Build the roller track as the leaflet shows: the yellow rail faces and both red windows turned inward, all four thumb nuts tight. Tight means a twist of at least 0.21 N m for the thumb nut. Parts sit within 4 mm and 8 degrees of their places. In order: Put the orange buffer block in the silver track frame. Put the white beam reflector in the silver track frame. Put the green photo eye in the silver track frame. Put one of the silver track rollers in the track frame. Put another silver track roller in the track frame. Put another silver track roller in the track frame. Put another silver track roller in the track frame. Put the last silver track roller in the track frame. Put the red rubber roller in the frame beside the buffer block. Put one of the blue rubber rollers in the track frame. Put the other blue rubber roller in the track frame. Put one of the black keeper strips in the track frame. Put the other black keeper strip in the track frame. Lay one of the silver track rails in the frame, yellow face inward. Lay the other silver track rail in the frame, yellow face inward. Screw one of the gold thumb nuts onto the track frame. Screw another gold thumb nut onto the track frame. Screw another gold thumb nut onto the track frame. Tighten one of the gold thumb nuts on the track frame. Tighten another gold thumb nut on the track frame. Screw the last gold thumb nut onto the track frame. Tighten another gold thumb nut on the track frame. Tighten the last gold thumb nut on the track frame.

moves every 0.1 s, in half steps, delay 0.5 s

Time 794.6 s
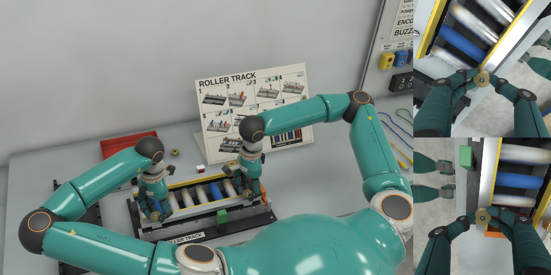C538 R534719470500600499457501590019t500481645i512516646m488518646e606656490 L470719448500600501575501434020t500520645i512484646m488483646e420667392

R500500500500520500500 L499498498500518500500
R500500500500542500500 L499498498500536500500
R500500500500550500500t500523489i500486495m500481493 L500500500498542501500
R500500500500550500500t500524488i500485494m500480492 L500500500498540501500
R502500499500550500500t500526488i500484494m500478492 L500498500500526500500
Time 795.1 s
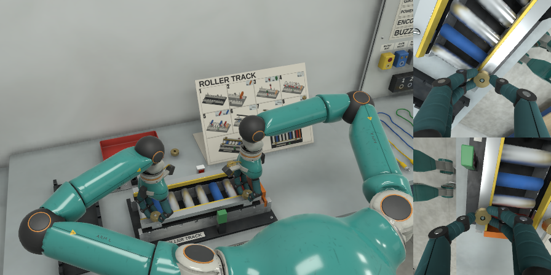C538 R534719470500600499452501588019t500481645i512516646m488518646e606656490 L470719448500600501579501438019t500520645i512485646m488483646e420667392

R502500499500546500500m500478491e502486495
R502500499499530498500
hold
hold
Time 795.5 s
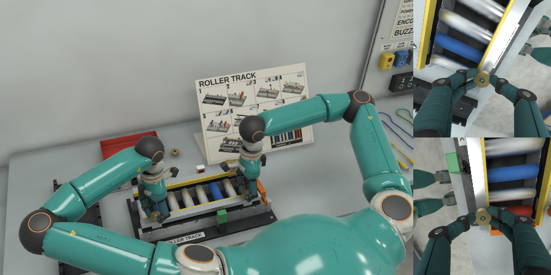C538 R533719470500600500483500599019t500481645i512516646m488519646e606655490 L470719448500600500559500419020t500520645i512485646m488483646e420668392

R504500500500520500500t500524489i500485494
R504500500500542500500
R504500499500550500500
R504500499500550500500
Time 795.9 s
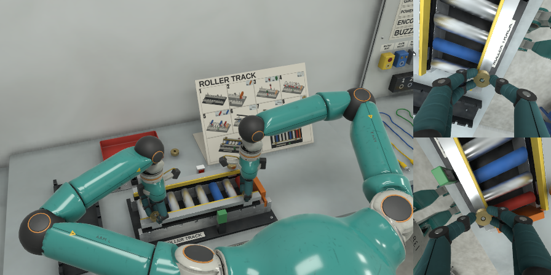C538 R533719470500600500505500600018t500482645i512516646m488520647e605653489 L470719448500600500556500417020t500520645i512485646m488483646e420668392

R506500498497550499500
R506500498497550499500
R507500495499550498500t500523489i500488495
R509500495499550498500t500522490i500491496e500484494
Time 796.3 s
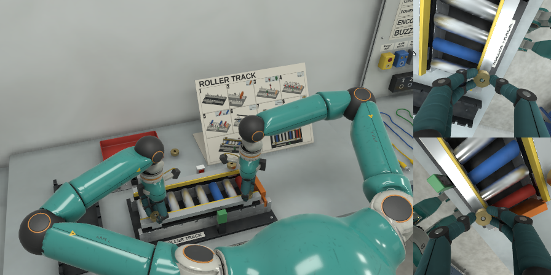C538 R533719470500600500529500596019t500482645i512516646m488520647e606652489 L470719448500600500556500417020t500520645i512485646m488483646e420668392

R508500493499550498500
R508500493499548498500t500521490i500493497
R507500491497530499500
Ri500495498
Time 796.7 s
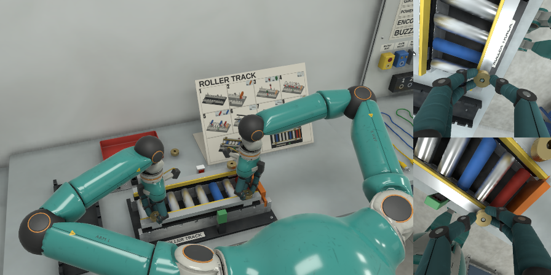C538 R533719471499600500561501579017t500482645i512512645m488521647e606651488 L470719448500600500556500417020t500521645i512485646m488483646e420668392

R508500488
R508500488499500498500t500520491i500497498
hold
Ri500497499
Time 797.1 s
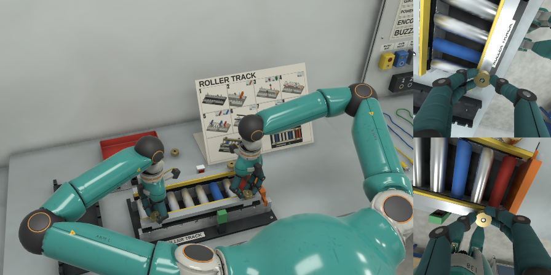C538 R533719471499600500582501557016t500482644i512511644m488521647e606649487 L470719448500600500556500417020t500521645i512485646m488483646e420668392

R501498497500500500500
hold
hold
R503500497
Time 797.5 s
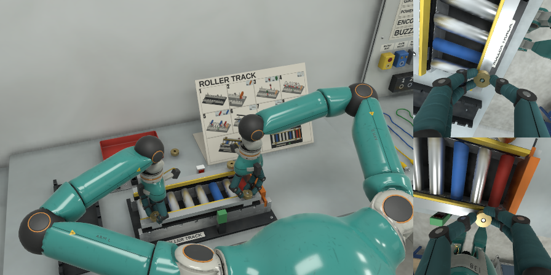C538 R533719471499600500583501556016t500482644i512510644m488521647e606649487 L470719448500600500556500417019t500521645i512485646m488483646e420668392

R500500500500500500500
hold
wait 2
Rt500518492i500499499
Rt500509497i500499500m500488497
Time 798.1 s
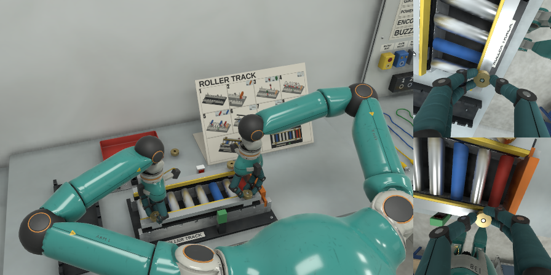C538 R533719471499600500583500556015t500483644i512510644m488521647e605649487 L470719448500600500556500417019t500521645i512485646m488483646e420668392

Rt500499500i500501500m500500501
Rt500498500i500502500m500501500
Rt500497500i500503500m500502500
Rt500497500i500504500m500503499
Rt500493500i500513501m500506499
Ri500515501m500504499
Rt500496501m500501500
Ri500505501m500499500
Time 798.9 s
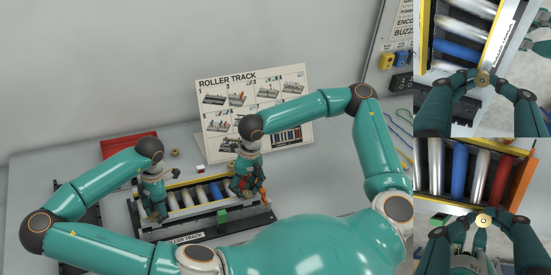C538 R533719471499600500583500556020t500480645i512512645m488524648e605649487 L470719448500600500556500417019t500521645i512485646m488483646e420668392

Ri500501501
R503500497497472499500t500499500m500499500
R507500491497430499500
R507500491500404500500
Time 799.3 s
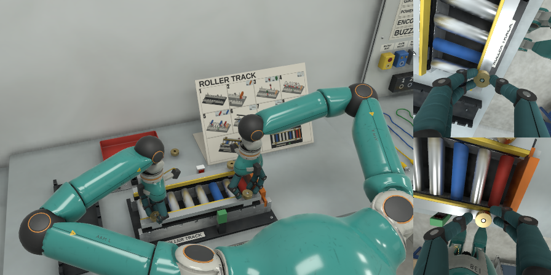C538 R533719471499600500583500556036t500474645i512525646m488528647e605649487 L470719448500600500556500417019t500520645i512485646m488483646e420668392

R504500494500398500500e500518506
R499500498500398500500
R500500500500396500500t500501500i500499500m500499500
R500500500500396500500t500509500i500491500m500490500e500512504
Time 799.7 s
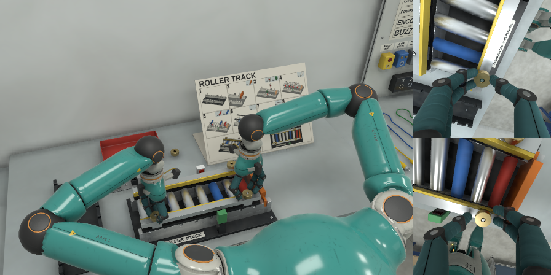C538 R533719470500600499567501574037t500473646i512527647m488527647e606651488 L470719448500600500556500417019t500521645i512485646m488483646e420668392

R500500500500396500500t500504499i500497499m500497499
R500500500500424500500t500514496i500489497m500489497
R500500500500464500500t500505500i500495500m500495500
Rt500498501i500497501m500501501
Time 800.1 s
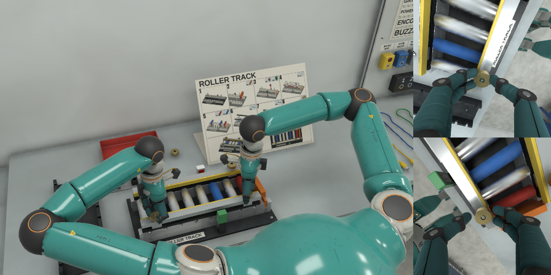C538 R534719470500600499507501600037t500472645i512527647m488527647e606654489 L470719448500600500556500417019t500520645i512485646m488483646e420668392

Rt500505498i500499500m500496499
Rt500518492i500490496m500487495 Lt500477490i500518492
Rt500529486i500481492m500479491
R500500500500506500500t500529485i500481491m500478490
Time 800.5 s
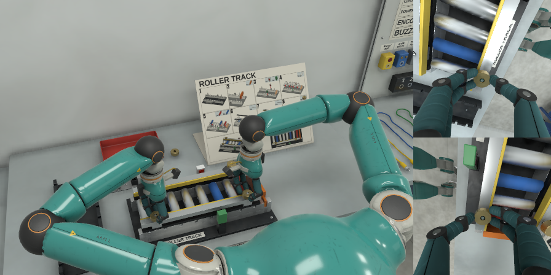C538 R534719470500600499446501584022t500479645i512518645m488520646e606657490 L470719448500600500556500417019t500520645i512485646m488483646e420668392

R498500501500524500500t500529485i500480491m500477490
R499498503500542500500m500476490
R501498502500550500500i500481492
R503498501500552500500i500483493
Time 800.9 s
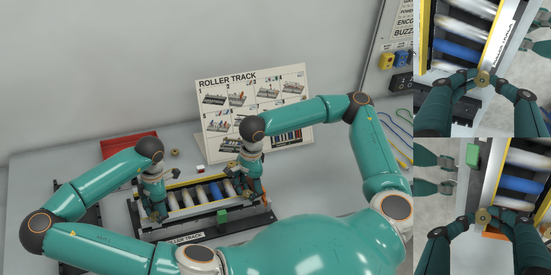C538 R534719470500600499445501584020t500481644i512517645m488519646e606657490 L470719448500600500556500417019t500521645i512485646m488483646e420668392

R504498500499554498500
R503500501500484500500i500485494m500474489 L500500500500500500500
R503500501
hold
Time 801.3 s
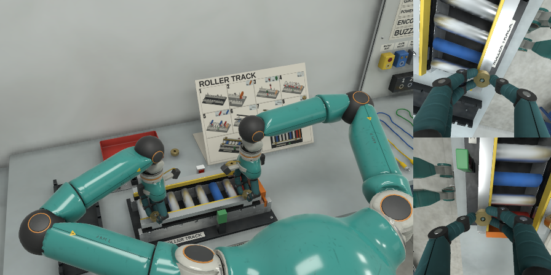C538 R533719469500600499464501593018t500481644i512514644m488520646e605657490 L470719448500600500556500417020t500521645i512485646m488483646e420668392

hold
hold
R503500501500520500500t500527487i500486494
R503500501500540500500
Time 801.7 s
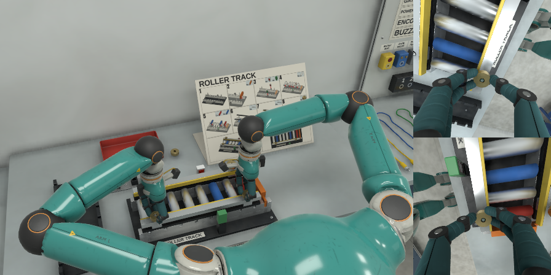C538 R533719469500600499470500596017t500482644i512513645m488521646e605657490 L470719448500600501557500418019t500520645i512485646m488483646e420668392

R503500501499550498500e501486497
R504500500499548498500t500525488i500488495
R507500502500530500500t500523488i500491495
R509500501500512500500t500522489i500493496
Rt500521490i500494497m500473489
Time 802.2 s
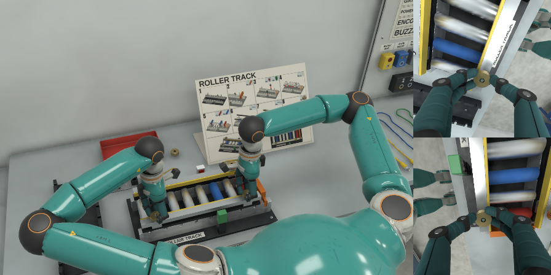C538 R533719469499600500480500598017t500482644i512512645m488521646e605656490 L470719448500600500557500418019t500521645i512485646m488483646e420668392

Ri500495497
R508500499499504498500t500520490
R508500499499520498500
R508500499499538498500
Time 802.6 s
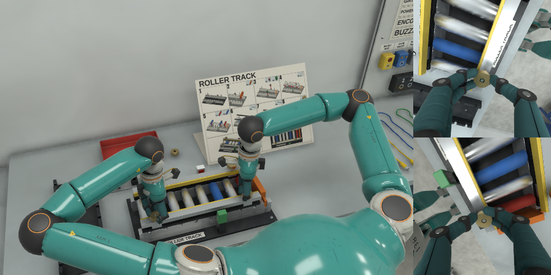C538 R532719470499600500506500600014t500484644i512509644m488522646e605655489 L470719448500600500557500418019t500521645i512485646m488483646e420668392

R508500499499548498500
R510500498499546498500
R512500498499530498500i500498500m500471488
hold
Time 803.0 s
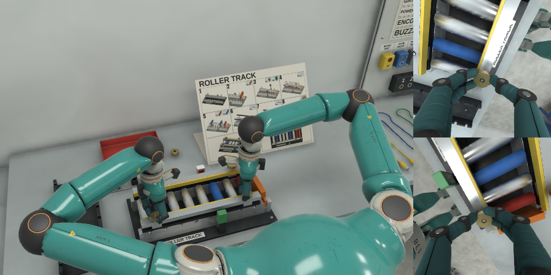C538 R532719470499600500512500599015t500484644i512510644m488522647e605654489 L470719448500600500557500418019t500521645i512485646m488483646e420668392

Ri500502501m500471487
hold
R512500493497506499500t500518492i500503501m500472488
R512500493497522499500
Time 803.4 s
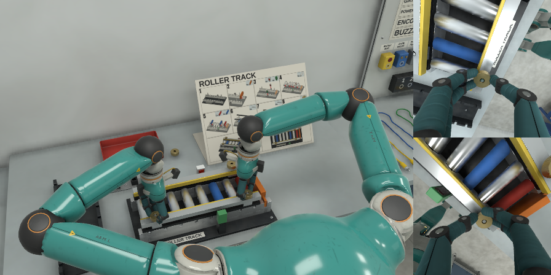C538 R532719470499600500538500592012t500485643i512506642m488523647e605653489 L470719448500600500557500418019t500521645i512485646m488483646e420668392

R512500493499536498500i500503501e502486495
R512500493499528498500
Rt500518492i500501501m500470487
hold
hold
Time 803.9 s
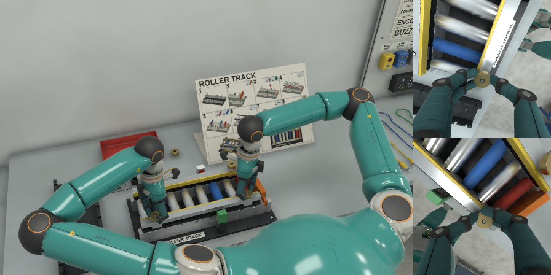C538 R532719470498600500543501590012t500485643i512506643m488523647e605653489 L470719448500600500557500418019t500521645i512485646m488483646e420668392

Rt500509496i500501500m500484495 L502498499t500488496i500510497m500510497
R512498493t500500499i500500499m500500501 L502496499t500499500i500501500m500501500
Rt500499500i500502500m500501500 Lt500501500i500499500m500499500
Rt500498500i500504500m500502500 L502498499t500502500i500497500m500497500
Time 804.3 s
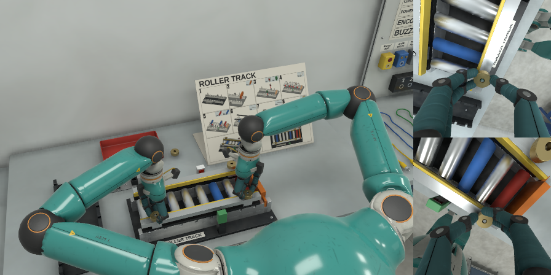C538 R532719470498600501556501583013t500485643i512507643m488523647e605651488 L470719448500600500557500418019t500521645i512485646m488483646e420668392

Rt500497500i500505500m500503499 Lt500503499i500496499m500497499
Rt500492500i500515501m500507499 Lt500506500i500490500m500492500
Rt500492501i500520503m500505500 Lt500506500
R511500494i500523504m500501500 Lt500502500
Rt500496501i500518502m500497500 L504498499
Ri500504501
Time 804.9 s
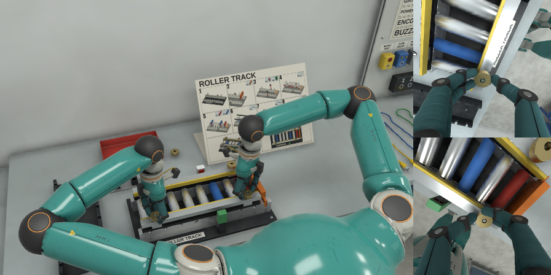C538 R532719470498600500556501583017t500482644i512507643m488526647e606651488 L469719448500600500557500418026t500524646i512483646m488481646e420668392

Ri500497501
hold
Ri500496500
hold
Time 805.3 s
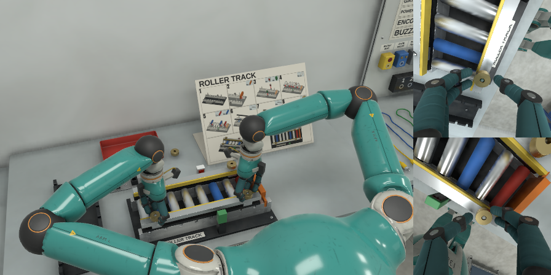C538 R534719470499600500556501583038t500474645i512528646m488530647e606651488 L470718448500600500556500417038t500529645i512474647m488474646e420668392

R500492500 L500490500
R500476500 L499474498
R500456500 L502464506500492500500
R500442500 L506466521500478500500
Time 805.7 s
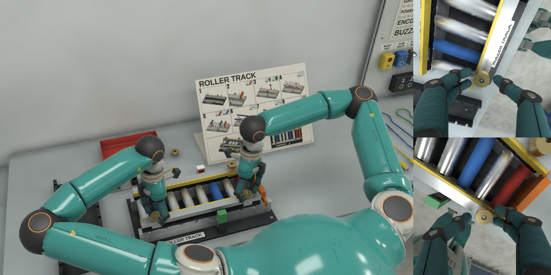C538 R533719470499600500556501583038t500472645i512529647m488528647e606651488 L470718448500600500556500417038t500529645i512474647m488474646e420668392

R500440500 L510476537500458500500t500501500i500498500m500498500
R500450500 L511486545500438500500
R500468500 L513492551500424500500i500499500m500499500
L511498553500420500500
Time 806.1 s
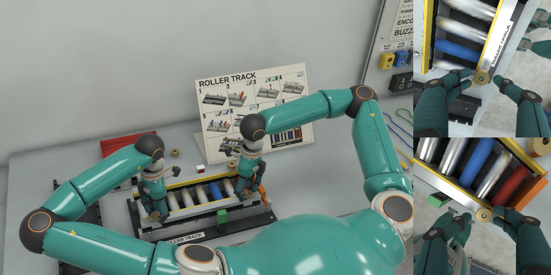C538 R533715470499600500556501583038t500472645i512527647m488528647e606649488 L470715448500600501557500418038t500529645i512474647m488474646e420667393

R500498500 L513500557502420499500e519496546
L514502559502420499500
L515502558500420500500
L514506559500424500500
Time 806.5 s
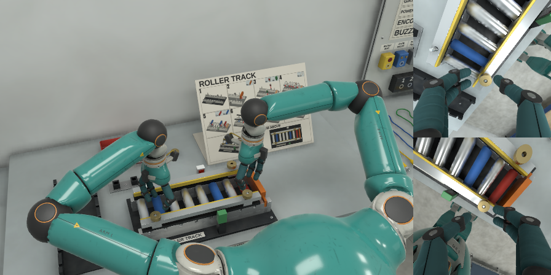C538 R533704469499600500556501583038t500472645i512527647m488527647e607645486 L472710456500600500583500444040t500529645i512472647m488472646e423668403

L512506555503438501500
L511506547503462501500
L509502531502482499500
L503500514
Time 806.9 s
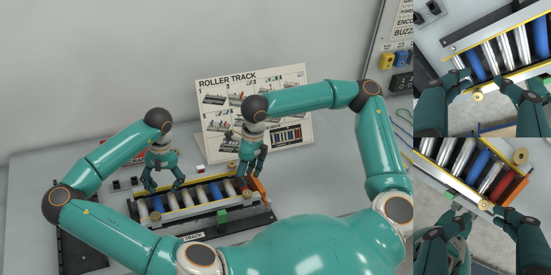C538 R533703470499600500556501583038t500472645i512527647m488528647e607645486 L475710468500600500600500500040t500529645i512472647m488472646e428668414

L500500504500498500500
L500500500
hold
B504500500
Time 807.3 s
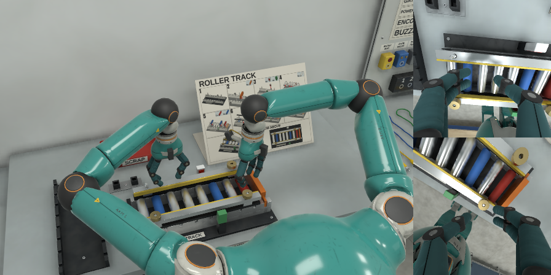C538 R533703470499600500556501583038t500472645i512527647m488528647e607645486 L477711479500600500593500538040t500529645i512472647m488472646e433668422

B516500500
B532500499
B545500498
B552499498
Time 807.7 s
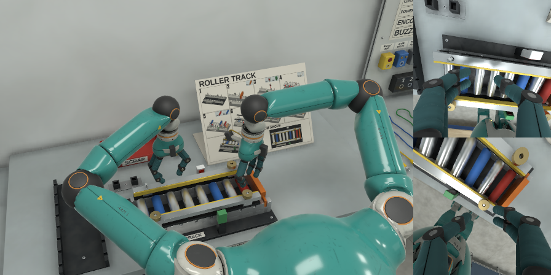C538 R533703469499600500556501583038t500472645i512527647m488528647e607645486 L478711480500600500592500540040t500529645i512472647m488472646e433668423

B551499498
B543500498
B530500499
B513500500
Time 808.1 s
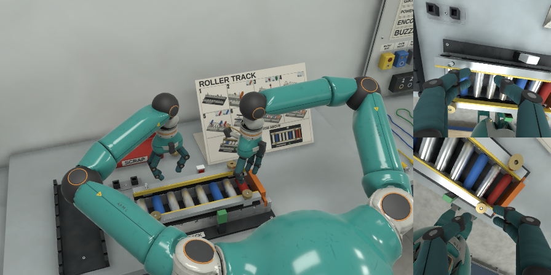C538 R531702477499600501556500583038t500472645i512527647m488527647e604645497 L475711488500600500592500539040t500529645i512472647m488472646e430668434

hold
hold
hold
hold
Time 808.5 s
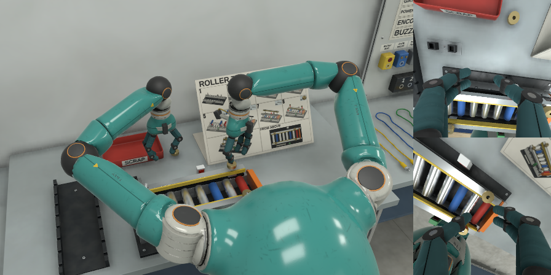C538 R525703497499600500557501582038t500472645i512527647m488527647e599645512 L470712508500600499592500539040t500529645i512472647m488472646e425668450

hold
hold
hold
hold
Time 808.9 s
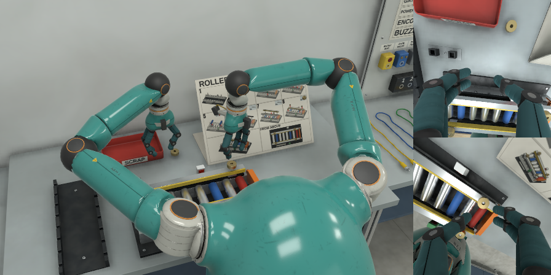C538 R525702499499600500557500582038t500472645i512527647m488527647e598645515 L469711510500600500592500539040t500529645i512472647m488472646e424668453

hold
L503512520500488500500
L508524540500472500500
L513532553500446500500
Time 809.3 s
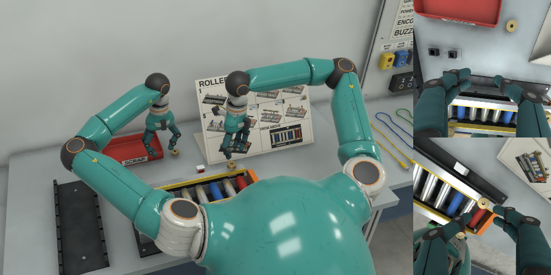C538 R524703499499600500557501582038t500472645i512527647m488527647e598645515 L469711511500600500592500539040t500529645i512472647m488472646e424668453

L513534557502424499500
L513536557502414499500
L511536558502410499500
L510536556501408502500
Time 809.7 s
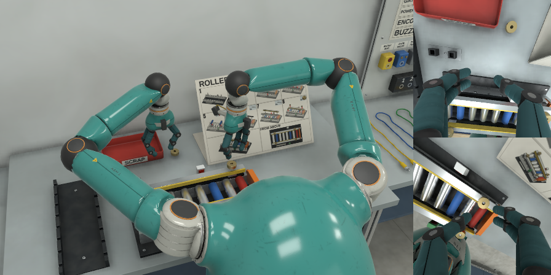C538 R524703499499600500557501582038t500472645i512527647m488527647e598645515 L469712512500600500591500542040t500529645i512472647m488472646e425669454

L512538555501410502500
L514540555503412501500
L511542551502418499500
L507542542502444499500
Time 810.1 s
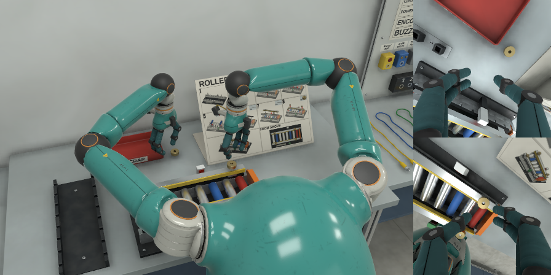C538 R524703499499600500557500582038t500472645i512527647m488527647e598645515 L472720526501600500552500586040t500529645i512472647m488472646e433673465

L507538529503474501500
L504524516503492501500
hold
hold
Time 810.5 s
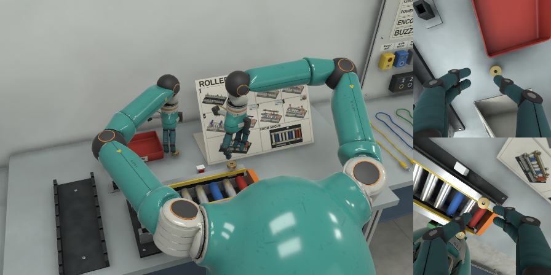C538 R524703499499600500557500582038t500472645i512527647m488527647e598645515 L475729538500600499487501599040t500529645i512472647m488472646e442677472

hold
hold
hold
hold
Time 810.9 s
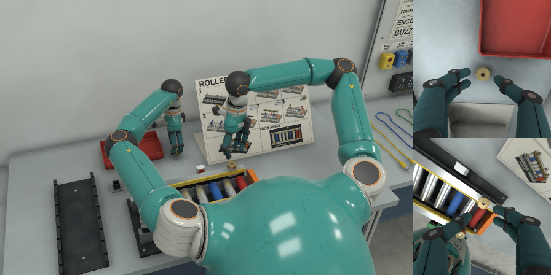C538 R524703499499600500557501582038t500472645i512527647m488527647e598645515 L476736543500600500469500595040t500529645i512472647m488472646e446680475

hold
L499500503
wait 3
L501512502
L502524506
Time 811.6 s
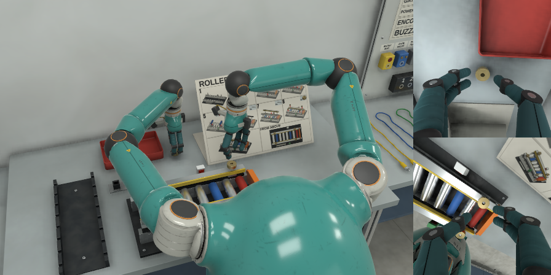C538 R524703499499600500557501582038t500472645i512527647m488527647e598645515 L476735543500600500469500595040t500529645i512472647m488472646e446680475

L501528504
L499524503t500496500i500504500m500504500
L500518500t500489500i500512500m500512500
L500510500t500489500i500512500
Lt500499500i500501500m500501500
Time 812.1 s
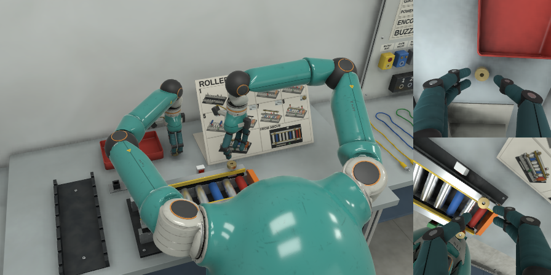C538 R524703499499600500557501582038t500472645i512527647m488527647e598645515 L476736544500600500469500595040t500529645i512472647m488472646e446680475

Lt500497499i500502499m500502499
Lt500492496i500506497m500506497
Lt500488496i500509497m500509497
R500500500500498500500 L500496500t500490496
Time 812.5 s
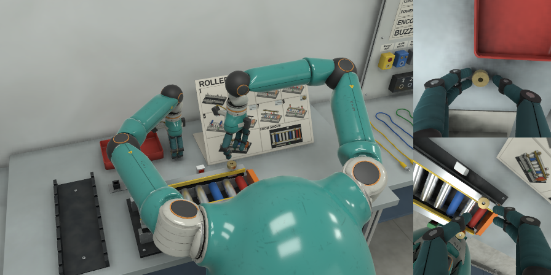C538 R524703499499600500557501582038t500472645i512527647m488527647e598645515 L476742544500600500469500595027t500523645i512479647m488479647e447683475

R500502500500484500500 L499476496500498500500t500490497i500509498m500509498
R498504501500466500500 L498452488500492500500t500490497
R498506501500444500500 L489434459499468498500i500509497
R499506503500428500500 L481428428499442498500m500509497
R498504501500418500500 L475434405500422500500e425460436
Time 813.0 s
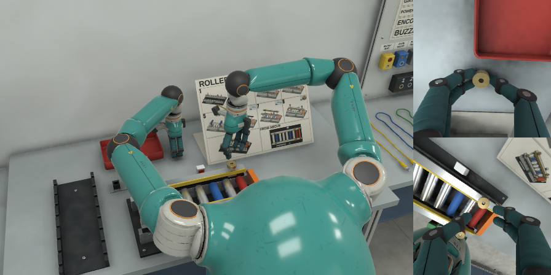C538 R524703499499600500557501582038t500472645i512527647m488527647e598645515 L476742544500600500469500595021t500519644i512481646m488481646e447683475

R500504500500412500500 L472444391500412500500
R501504502500410500500e496518506 L468452382499408498500
R500504500500410500500 L469458377499406496500
R498504501500410500500 L468462375499406496500
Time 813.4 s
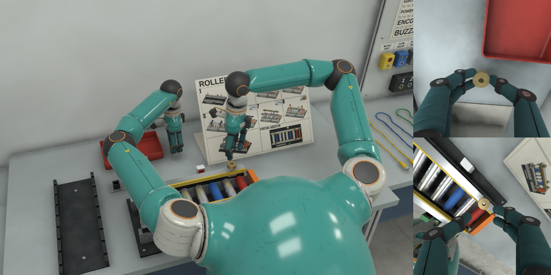C538 R524704500499600500528501596038t500472645i512527647m488527647e598648517 L474731538500600500454500589021t500520645i512482646m488482646e439677470

R498504501502410499500 L468466375497408499500
R501502502502410499500e495512504 L468468380497414499500
R500502500500408500500 L470474385497424499500
R500504500500408500500 L478490412499452498500
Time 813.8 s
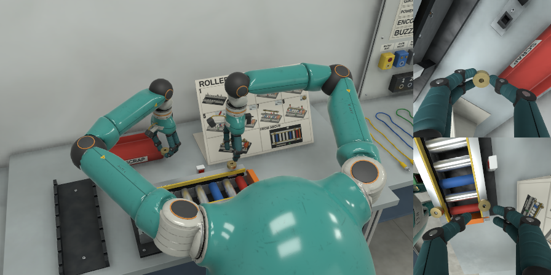C538 R524704500499600499464501593038t500472645i512527647m488527647e597653518 L468719515500600501410499543021t500520645i512482646m488482646e423670451

R500504500500410500500 L488504445499480498500
R499504503500410500500 L495508474497494499500
R499504503500410500500e497514503
R501504502502410499500
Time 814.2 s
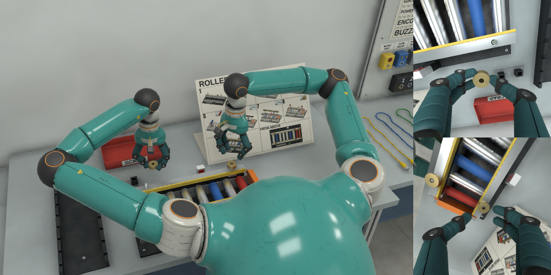C538 R524705500500600500414500550038t500472645i512527647m488527647e596657519 L461712488500600501402500479021t500520645i512482646m488482646e413663428

R500504500502410499500
R500504500500410500500e500500500
R499504503500410500500e504490499
R501502502500410500500
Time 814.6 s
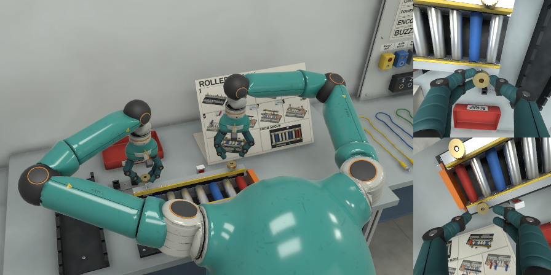C538 R524706500500600499401500485038t500472645i512527647m488527647e595661520 L459712478500600501407501464021t500520645i512482646m488482646e411662420

R500502500500410500500
R500502500500410500500e496510501
R500504500500410500500e501490497
R498504501500410500500e504492499
